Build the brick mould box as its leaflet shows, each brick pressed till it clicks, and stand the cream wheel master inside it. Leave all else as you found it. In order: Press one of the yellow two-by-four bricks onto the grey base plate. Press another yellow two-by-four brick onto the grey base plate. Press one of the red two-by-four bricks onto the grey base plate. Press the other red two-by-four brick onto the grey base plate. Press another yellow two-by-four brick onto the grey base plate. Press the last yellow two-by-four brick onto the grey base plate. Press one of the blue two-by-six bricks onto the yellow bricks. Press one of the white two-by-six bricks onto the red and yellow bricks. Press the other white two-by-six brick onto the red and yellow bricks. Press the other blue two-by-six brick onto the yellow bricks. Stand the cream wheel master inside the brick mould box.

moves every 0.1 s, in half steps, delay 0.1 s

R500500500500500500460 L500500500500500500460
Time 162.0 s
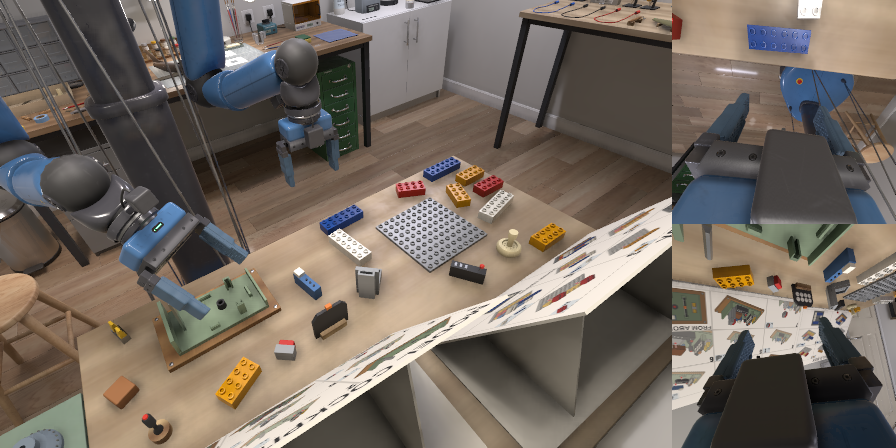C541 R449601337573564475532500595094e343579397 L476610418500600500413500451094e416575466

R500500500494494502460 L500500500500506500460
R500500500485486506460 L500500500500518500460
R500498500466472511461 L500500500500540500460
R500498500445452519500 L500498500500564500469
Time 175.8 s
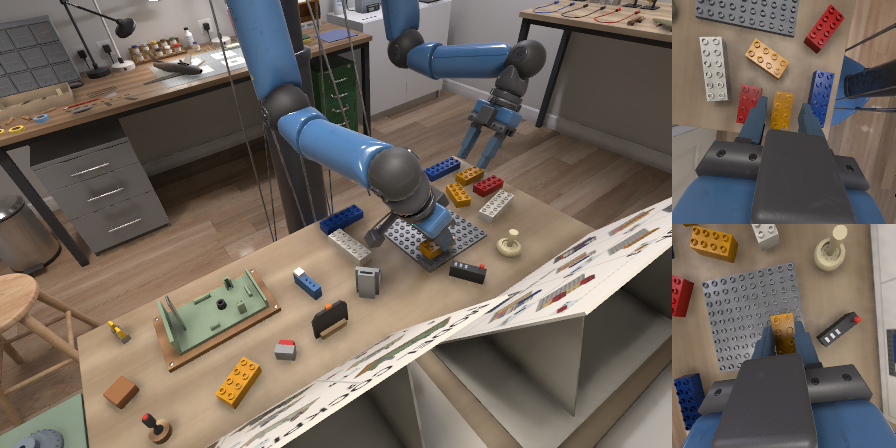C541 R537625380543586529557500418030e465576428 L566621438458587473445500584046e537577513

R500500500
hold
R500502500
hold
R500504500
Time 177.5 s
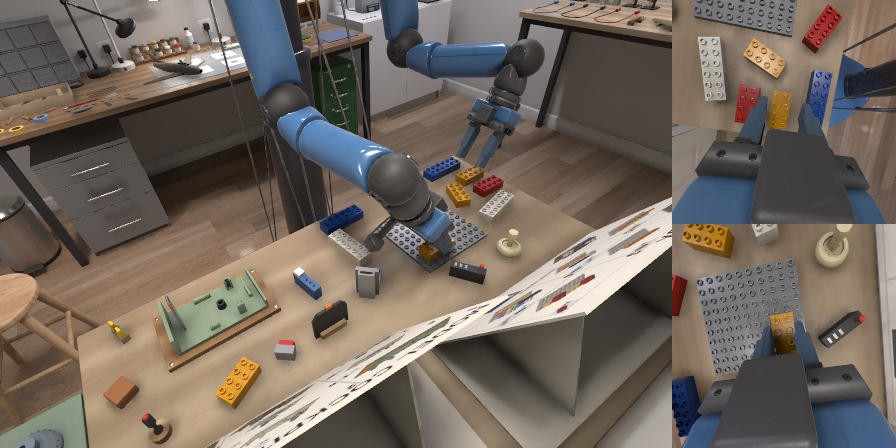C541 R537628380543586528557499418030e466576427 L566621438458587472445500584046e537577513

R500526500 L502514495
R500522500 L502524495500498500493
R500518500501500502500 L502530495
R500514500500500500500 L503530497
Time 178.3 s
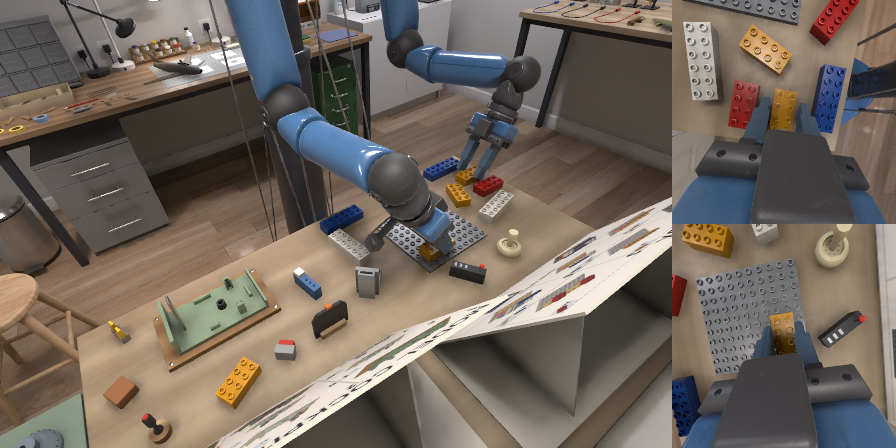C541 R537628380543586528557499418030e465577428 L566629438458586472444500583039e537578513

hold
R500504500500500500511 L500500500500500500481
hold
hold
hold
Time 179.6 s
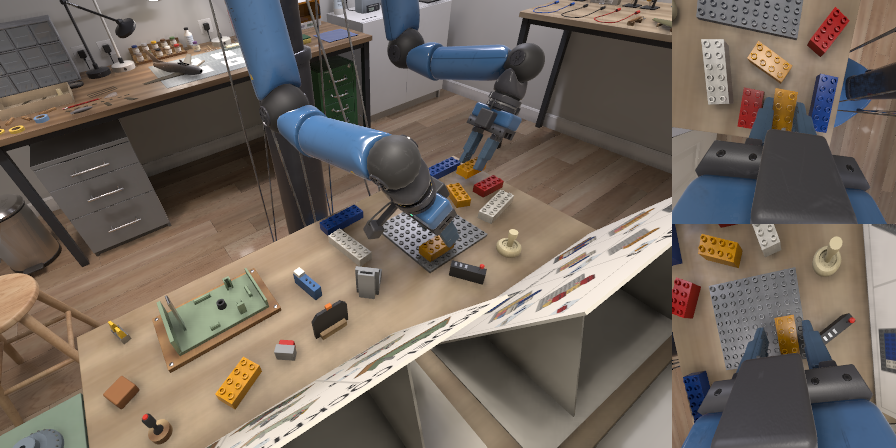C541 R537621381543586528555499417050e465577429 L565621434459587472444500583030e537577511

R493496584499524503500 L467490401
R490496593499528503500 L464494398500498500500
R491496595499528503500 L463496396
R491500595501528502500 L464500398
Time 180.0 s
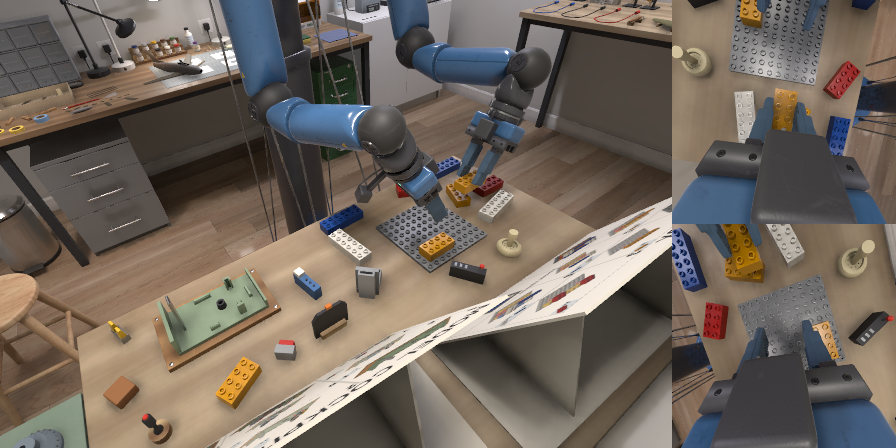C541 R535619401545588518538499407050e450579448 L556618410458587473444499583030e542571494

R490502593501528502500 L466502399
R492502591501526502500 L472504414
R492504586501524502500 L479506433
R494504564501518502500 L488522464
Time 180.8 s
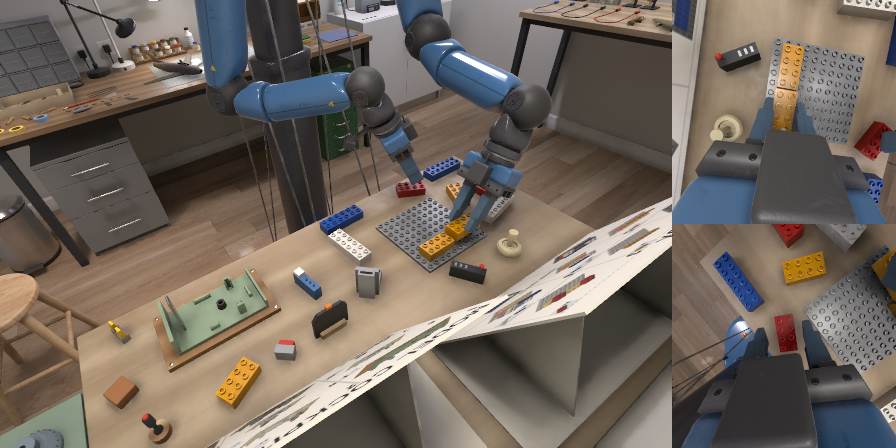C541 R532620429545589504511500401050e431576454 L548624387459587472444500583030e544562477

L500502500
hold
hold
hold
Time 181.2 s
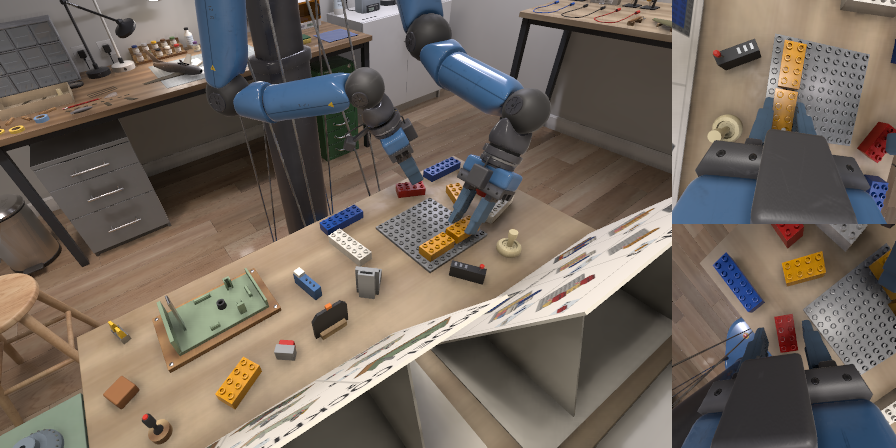C541 R532620429546589505510500401050e431576455 L548626387459587472444500583030e544562477

hold
hold
L501498502
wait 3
L496504500500498500500
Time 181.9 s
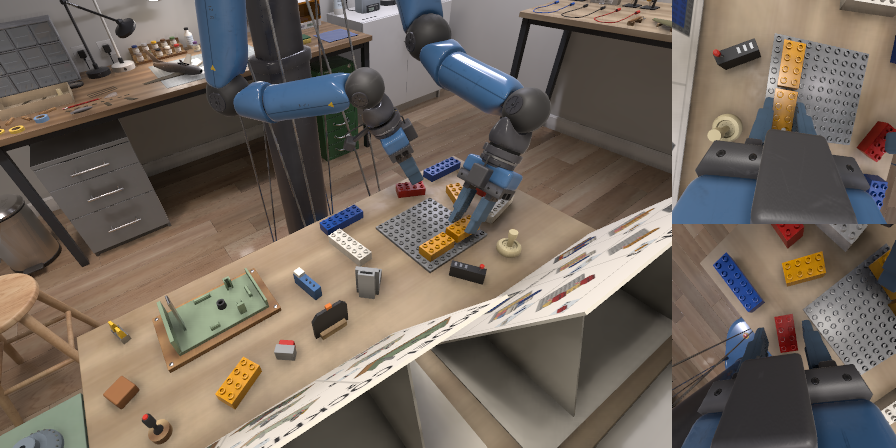C541 R532620429546589505510500401050e431576455 L549625387459587472444500583030e544562477

L491506499
L493504498
L497502499498500501500
L498502501
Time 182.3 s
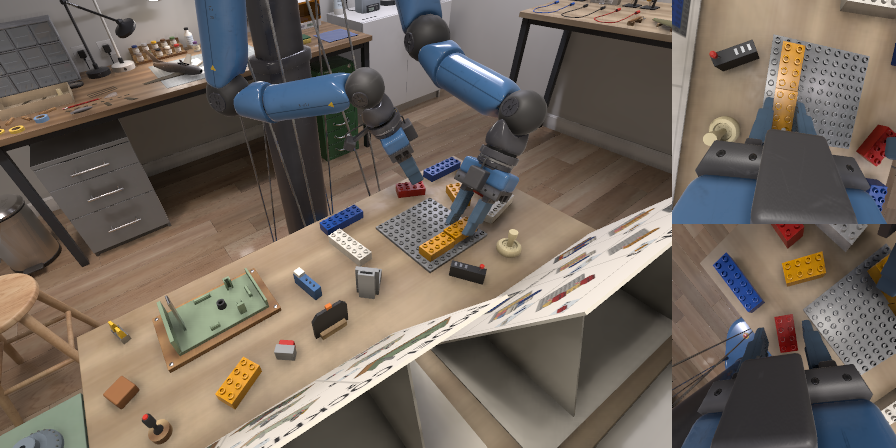C541 R532620429546589505510500401050e431576455 L547626387459586471443500582030e543563478

L500506500
L500514500
L501522502501500497500
R502500499 L501530502503500497500
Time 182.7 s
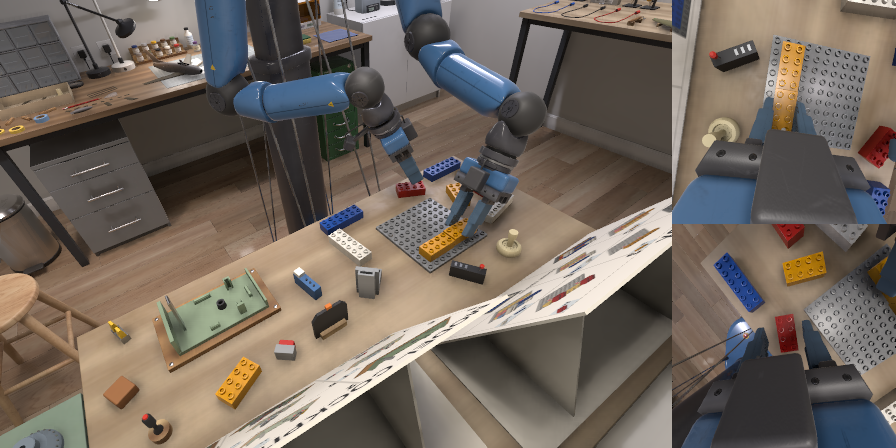C541 R532620429546589505510500401050e431576455 L547627387459586470443501582030e543562477

L501534502
L501534502
L501538504
L501538504505500496500
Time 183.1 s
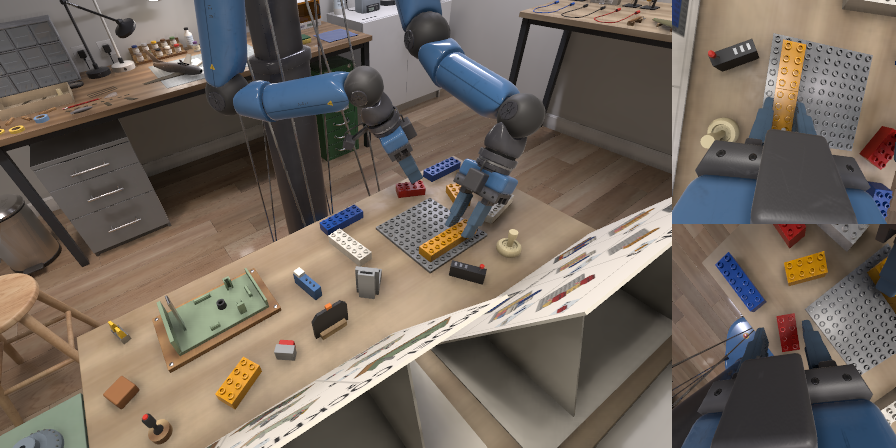C541 R532620430546589504510500401050e431576454 L547628387459586471443501582030e544562476

hold
hold
hold
R504514494 L501530502
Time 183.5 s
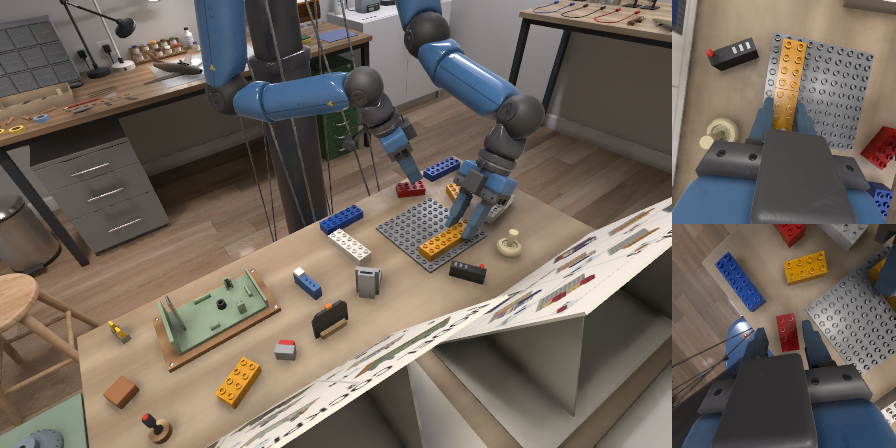C541 R532620430546589504510500401050e431576454 L547628387460587471443501582030e544562476

R503528492501500502489 L501524502502500499500
R503534492 L501520502
R504532494500502500500 L501514502
R503526497 L501510502
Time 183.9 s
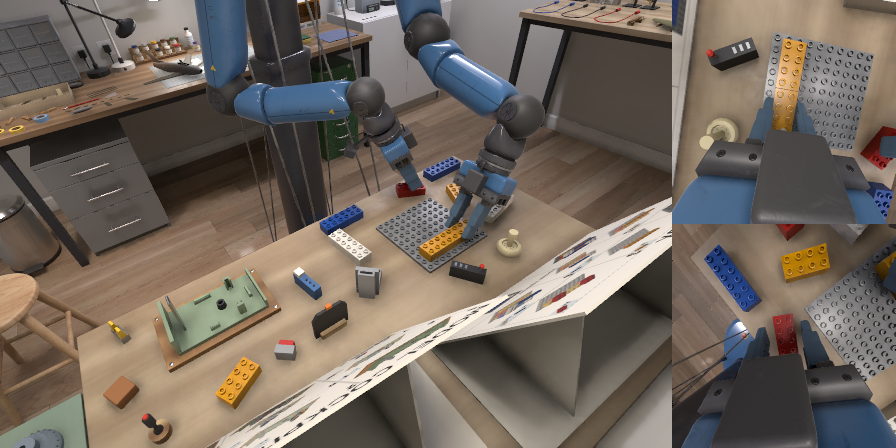C541 R532626429546589505510500400040e431576454 L547628387460587471443501582030e543562477

R501518497 L500506500
hold
L501504502
R500500500500500500481 L501504502502500499511
hold
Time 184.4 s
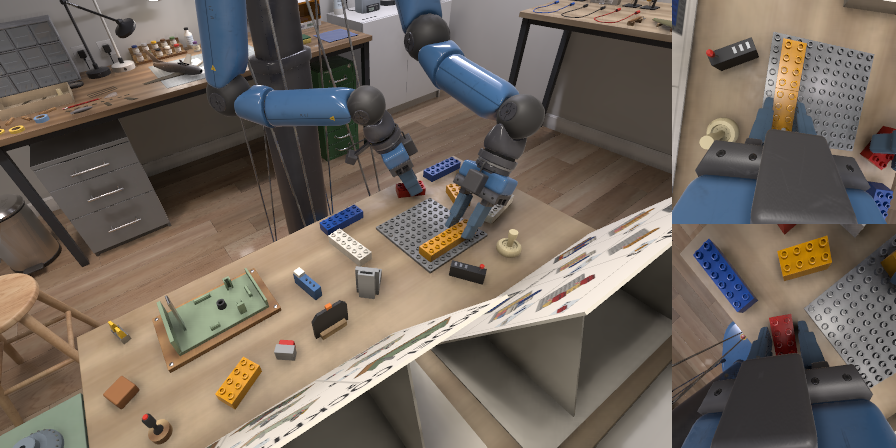C541 R532629428546589504509500400039e431576454 L547628387460587471443501582030e543562477

hold
hold
hold
hold
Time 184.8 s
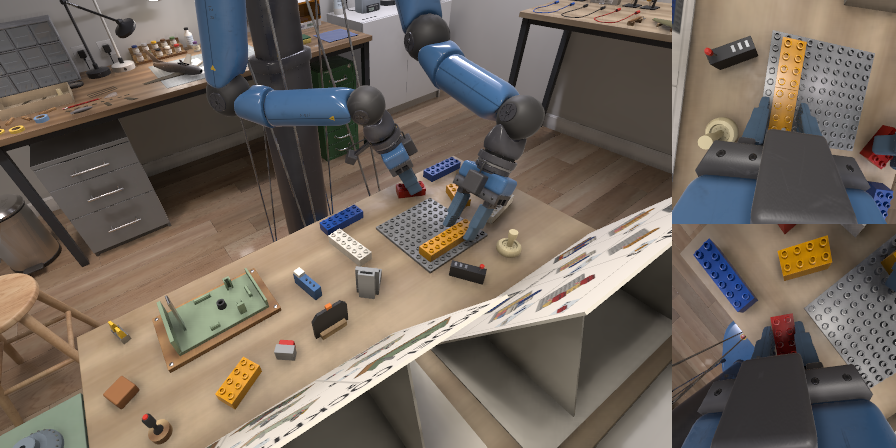C541 R532629428546589504509500400030e431576455 L547629387460587472443500582041e543562477

R500498500500500500490 L499496498
R499486498500500500490 L500472500
R500472496500504500500 L503448503
R498474484500514500500 L510460515
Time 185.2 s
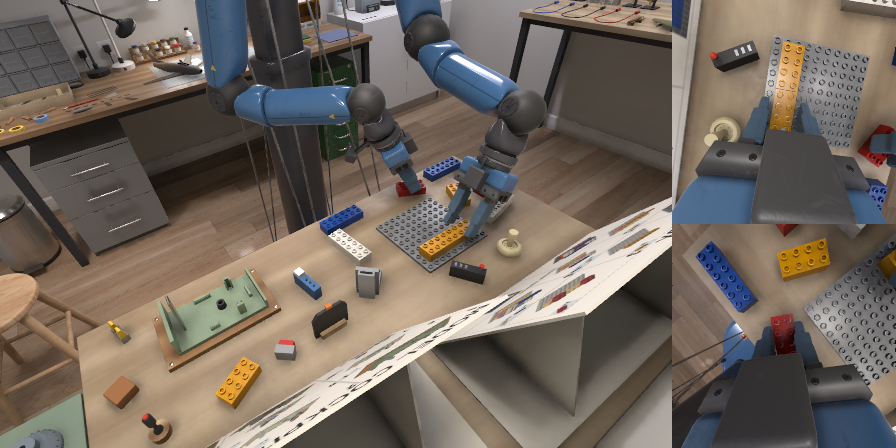C541 R532627428546589504509500400030e431576455 L547624387460587472443500582041e543563477

R496484467500522500500 L518482532
R494490455500530500500 L532492550
R494490451500536500500 L544494567498502501500
R494490449498538501500 L549496573498504501500
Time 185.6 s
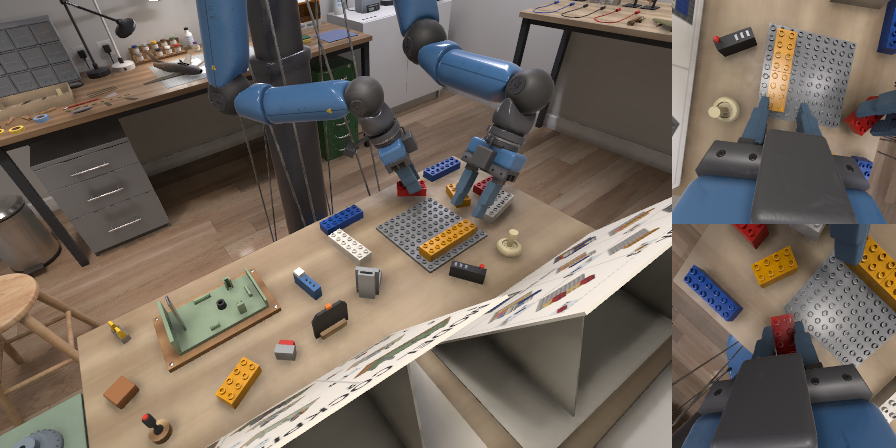C541 R531623419546589494486501401030e432576456 L554620398460587472444501583041e544568487

R494492449498536501500 L548496576501504502500
R491492448500536500500 L548498576
R491492448500538500500 L549502573
R494494449500538500500 L549502573500502500500
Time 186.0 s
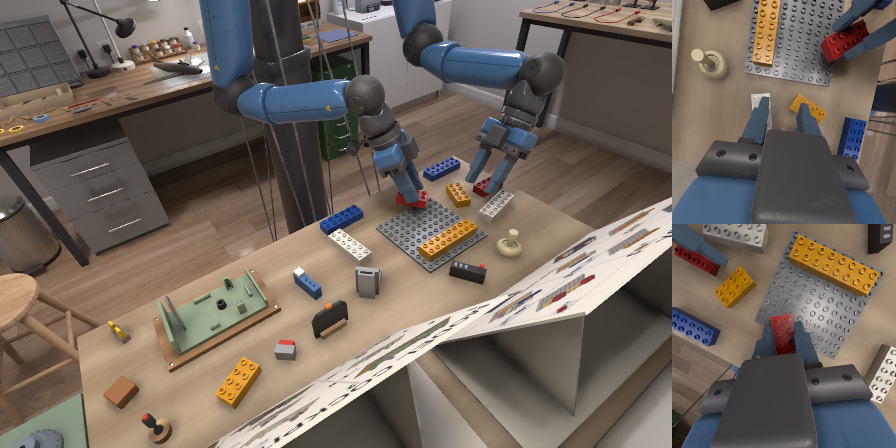C541 R529621407542589481458501409030e435577456 L566619414459587472445501583041e545572497

R492496450498536501500 L546502570501504502500
R492496450498536501500 L532504550
R492496450500538500500 L518506530
R489496449500538500500 L507504512
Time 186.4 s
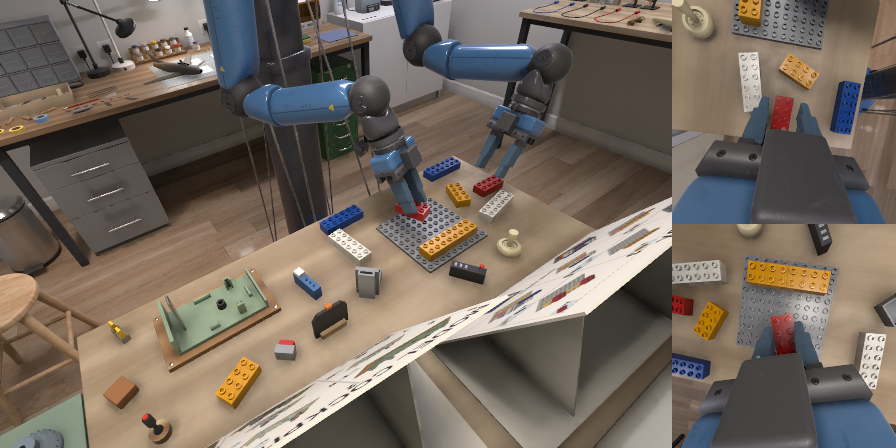C541 R528620396535589470434501425030e439578454 L573620426457586473446500584041e546573502

R490498450500534500500
R493498458500530500500
R492502469499524503500
R496516484499512503500
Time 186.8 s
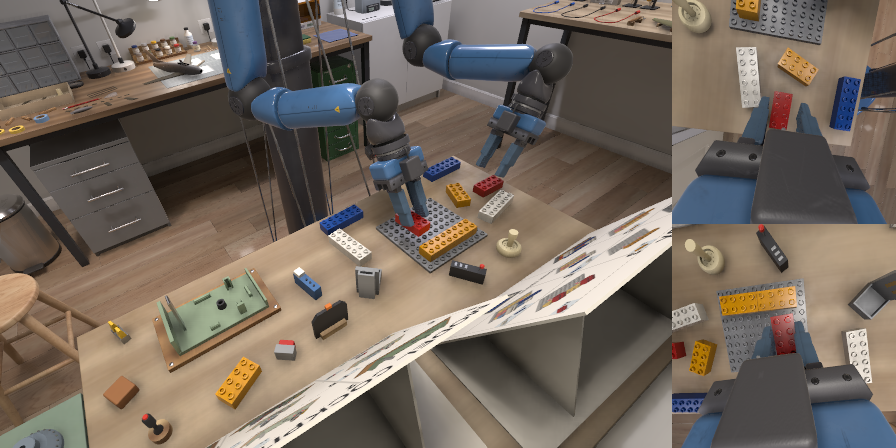C541 R526620386527589463419500442030e444579452 L573620426457586473446500584041e546573502

R499532496
R500528500
R500518500
R501510502
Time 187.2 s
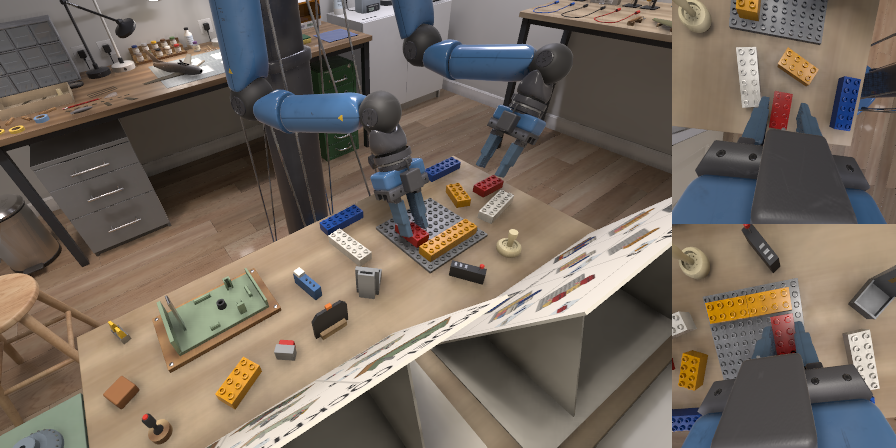C541 R526625386526589462418500443030e444579452 L573620426457586473446500584041e546573502

hold
hold
R501498497499502498500
R503498492
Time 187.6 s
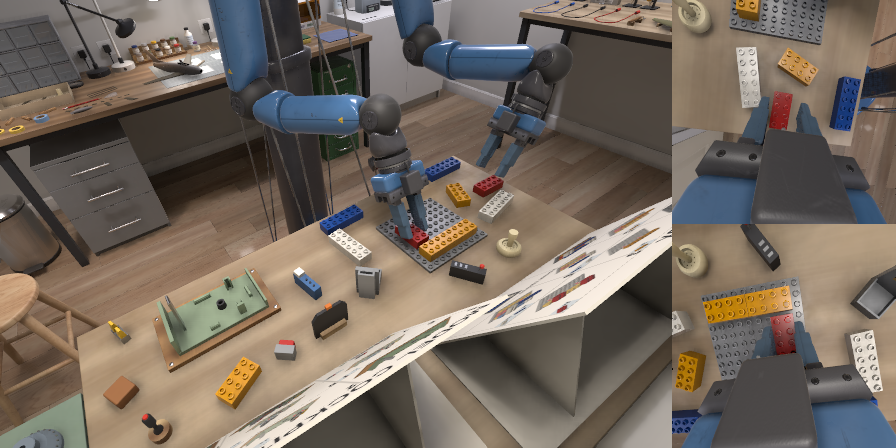C541 R526626386526589462418500443030e444579452 L573620426457586473446500584041e546573502

hold
R503500497
R502502499
R500506500
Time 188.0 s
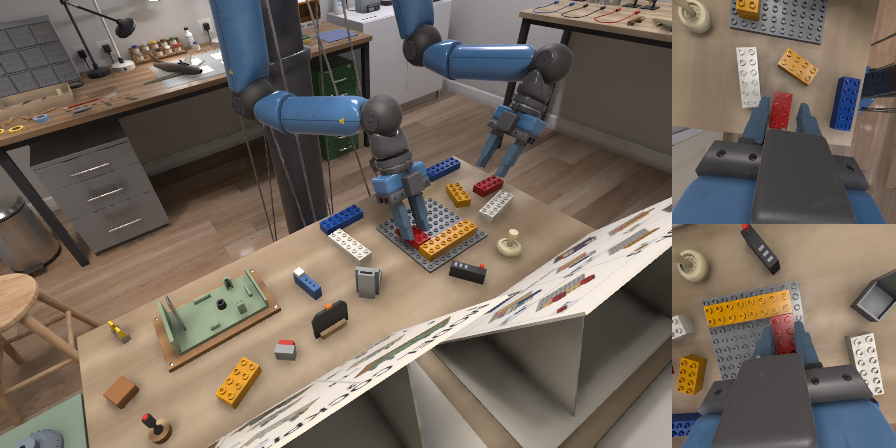C541 R527626385526589462417500444030e445579451 L573620426457586473446500584041e546573502

R498514501502500499500
R498522501503500501500
R498530501
R498536501503500503500
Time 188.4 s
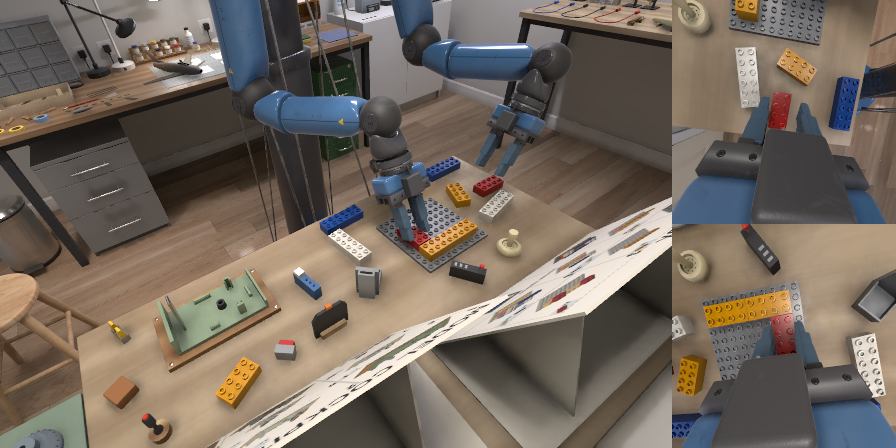C541 R527627385527588462417501444030e445579451 L573620427458586473446500584041e546573502

R498534501506500504500
R498538501
hold
hold
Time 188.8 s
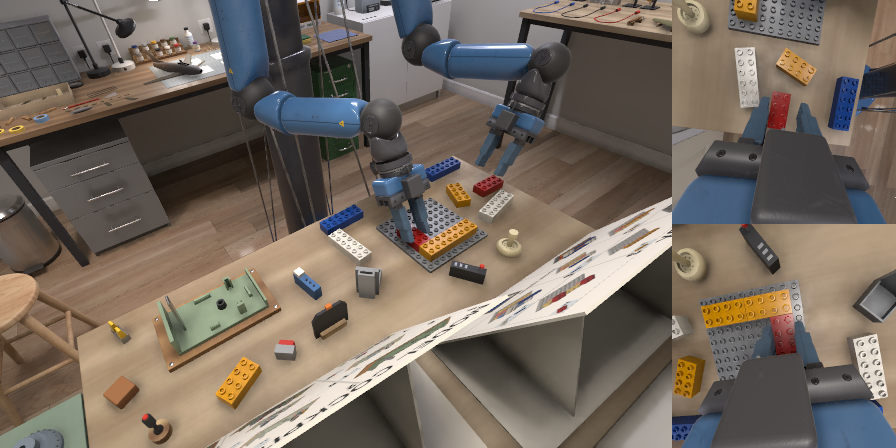C541 R527628385527588462417500444030e445579451 L573620427458586473446500584041e546573502

hold
R498530501 L505514496
R498524501503500501500 L505528496500500500497
R498518501 L505534496
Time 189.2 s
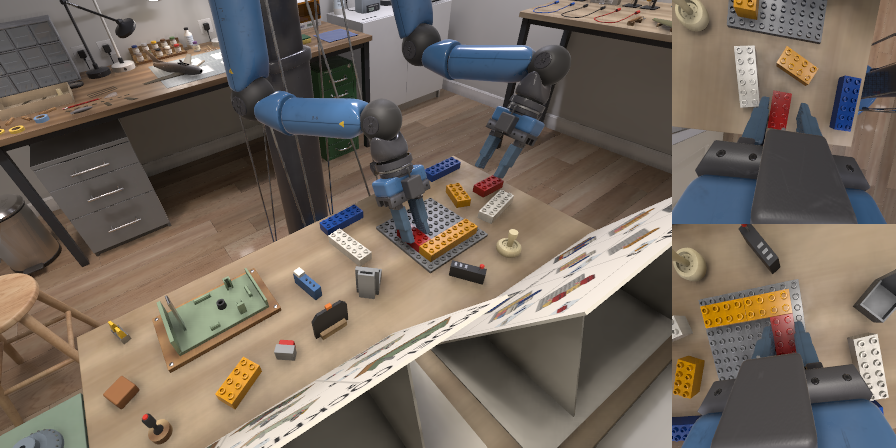C541 R527628385527588462417500444030e445579451 L573622427458586473446500584041e546573502

R498514501503500501500 L503534497
R500508500 L501526497
R500504500 L499518498
hold
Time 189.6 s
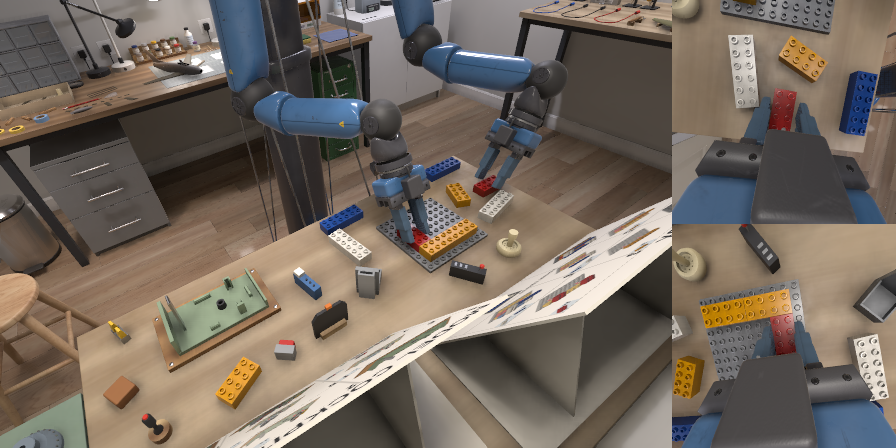C541 R527628385527588462417500444030e444579452 L573629426457586473446500584038e546573502

L502502499
R500504500503500501511 L502500499500500500482
hold
L500500500
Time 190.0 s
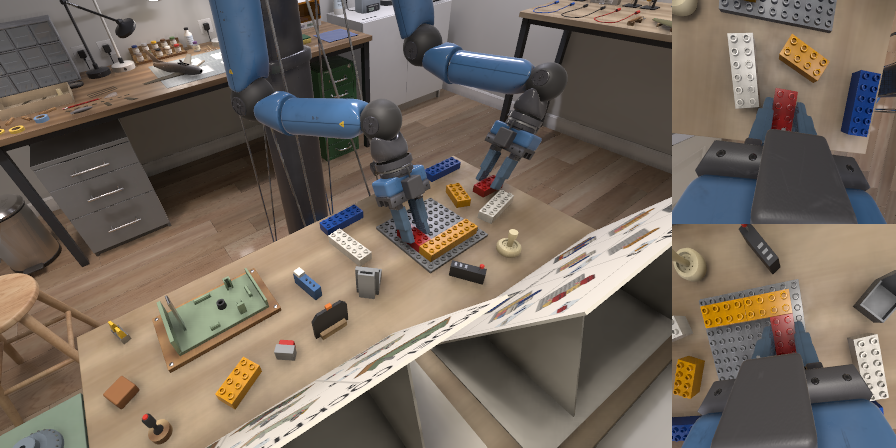C541 R527628385527588462417500444032e445579451 L574629426457586473446500584030e546573502

R500500500
R498494501500500500509 L500498500500500500490
R498472501 L498480501
R497450499 L497460499500498500500
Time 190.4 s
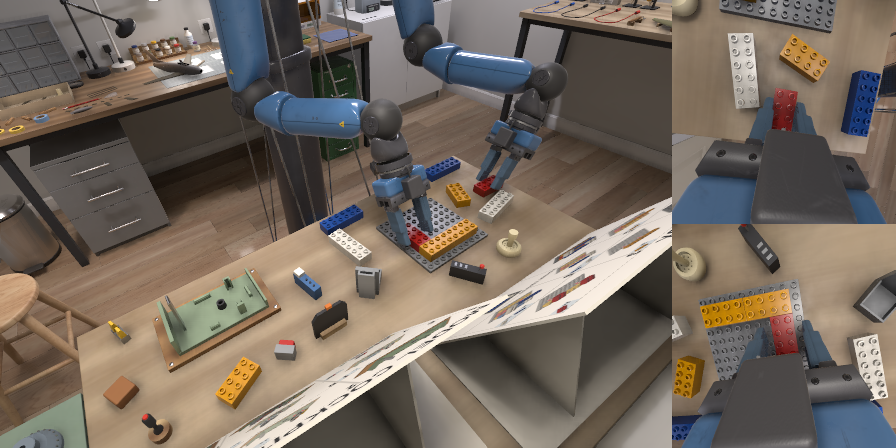C541 R526627385526589462417500444050e445579451 L574629426457586473446500584030e546573502

R487452488500506500500 L491462493500488500500
R472466472500512500500 L484472485500478500500
R452474452500520500500 L480480480500470500500
R435476437498526501500 L478484476500466500500
